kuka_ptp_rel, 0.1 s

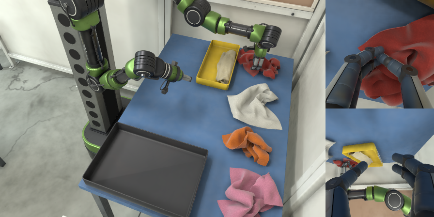R joints 15 -6 141 41 -89 -157, 430 -139 149, 7 70 -71, -100 7 -3, 45, tips 0 -32 146, 12 31 147, -12 31 147. L joints -7 53 40 -37 -107 -73, 724 199 24, 0 -3 -100, -28 96 -3, 0, tips 0 2 144, 12 0 146, -12 0 146. Torso joints 525. Base. Camera 665 -932 892, -24 61 -75, 93 37 0

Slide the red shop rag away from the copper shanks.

R: GRIP(44.8)
L: PTP_REL {A1 -0.03, A2 -0.80, A3 3.09, A4 -0.75, A5 -0.88, A6 -2.37}
L: GRIP(0.5)
